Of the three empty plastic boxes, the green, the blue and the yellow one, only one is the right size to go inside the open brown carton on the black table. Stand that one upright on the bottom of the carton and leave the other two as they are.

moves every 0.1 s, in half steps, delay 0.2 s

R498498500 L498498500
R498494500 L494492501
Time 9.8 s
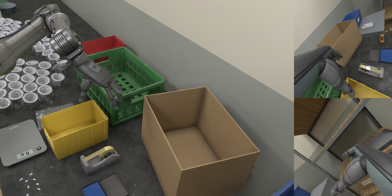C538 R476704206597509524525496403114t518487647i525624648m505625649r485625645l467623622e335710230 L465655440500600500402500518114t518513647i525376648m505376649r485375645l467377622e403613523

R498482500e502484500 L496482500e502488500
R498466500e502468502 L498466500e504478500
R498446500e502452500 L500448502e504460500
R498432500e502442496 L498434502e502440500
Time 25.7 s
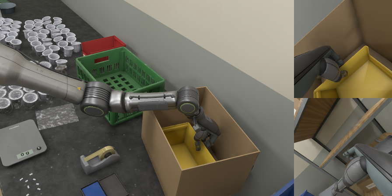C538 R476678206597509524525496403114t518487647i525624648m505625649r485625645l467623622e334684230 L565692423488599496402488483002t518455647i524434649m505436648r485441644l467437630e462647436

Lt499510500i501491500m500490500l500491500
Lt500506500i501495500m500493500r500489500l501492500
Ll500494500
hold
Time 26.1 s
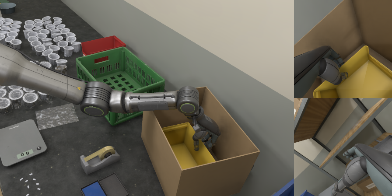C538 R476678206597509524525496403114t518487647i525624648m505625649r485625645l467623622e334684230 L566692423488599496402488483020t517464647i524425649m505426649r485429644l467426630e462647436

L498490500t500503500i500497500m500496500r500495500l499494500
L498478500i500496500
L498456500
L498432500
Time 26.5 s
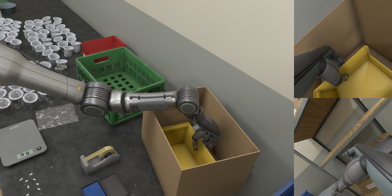C538 R476678206597509524525496403114t518487647i525624648m505625649r485625645l467623622e334684230 L566692423488599496402488483026t518466647i525423649m505422649r485422644l467419630e462647436

L498406500
L496382500
L496366502t500505500i500496500m500496500r500496500l500496500
L494356503500500500500t500508500i500493500m500492500r500492500l500492500
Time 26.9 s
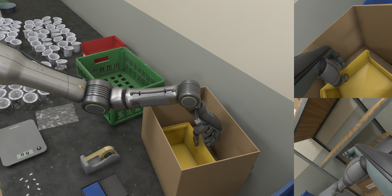C538 R476678206597509524525496403114t518487647i525624648m505625649r485625645l467623622e334683230 L566681423489599496402488483029t518467647i525420649m505421649r485420644l467418630e464643437

L484362500501500494500t500511500i500490500m500490500r500490500l501490500
L466374500503502488500t500511500i500489500m500489500r500490500l501490500
L448394502504502479500t500511500i500489500m500489500r500490500l500490499
L432420502505504473500t500511501i500490500m500489500r500489500l501493500
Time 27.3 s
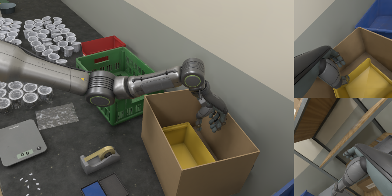C538 R476678206597509524525496403114t518487647i525624648m505625649r485625645l467623622e334684230 L565659423491599496402490482048t517477647i525411649m505411649r485410644l467408630e467636440

L422446503504504469500t500511501i500490500m500490500r500489500l500491500
L412460502504506465500t500511500i500490500m500490500r500489500l500492499
L404466503504506463500t501511500i500489500m500490500r500490500l500492498
L394466502506506461500t501511500i500489500m500489500r500490500l500491496
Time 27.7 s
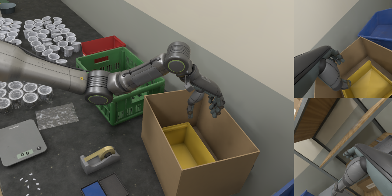C538 R476678206597509524525496403114t518487647i525624648m505625649r485625645l467623622e334683230 L555646423506600499401506484076t517491648i525397649m505397649r485396644l467395630e461645448

L385466501505506457500t500511500i500490500m500489500r500490500l499488495
L381466502505506455500t500510500i500494501m500489500r500490500l499488495
L383466502505506457500t500509499i500492499m500491500r500492500l499489495
L394470502506504461500i500494499r500494500
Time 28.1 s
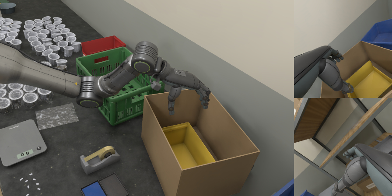C538 R476678206597509524525496403114t518487647i525624648m505625649r485625645l467623622e334683230 L540640423529596501405529487105t518506648i525383649m505383649r485383645l468386627e449658457

L408474503504504467500
L426480501503504473500m500499500
L444484503502504480500
L462488502502502486500
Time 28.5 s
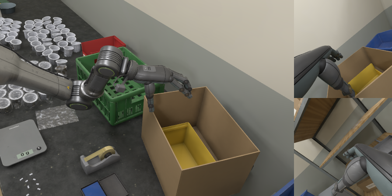C538 R476678206597509524525496403114t518487647i525624648m505625649r485625645l467623622e334684230 L525635424549587503414549491114t518513647i525376648m505376649r485375645l467378623e438667463

L476494503
hold
hold
hold
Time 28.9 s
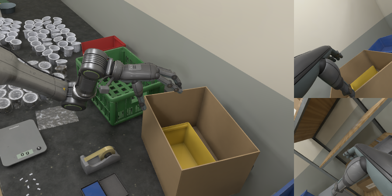C538 R476678206597509524525496403114t518487647i525624648m505625649r485625645l467623622e335684230 L519633424556583503418556492114t518513647i525376648m505376649r485375645l467378623e434669465

hold
hold
hold
hold
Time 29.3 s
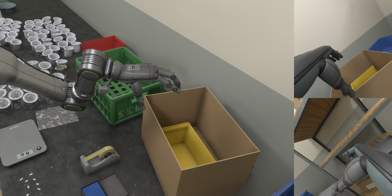C538 R476678206597509524525496403114t518487647i525624648m505625649r485625645l467623622e335684230 L519633424556583503418556492114t518513647i525376648m505376649r485375645l467378623e434669465

hold
hold
hold
hold
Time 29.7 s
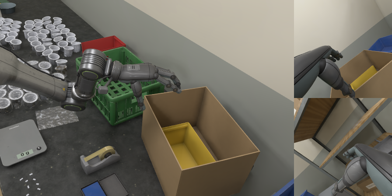C538 R476678206597509524525496403114t518487647i525624648m505625649r485625645l467623622e335684230 L519633424556583503418556492114t518513647i525376648m505376649r485375645l467378623e434669465

done
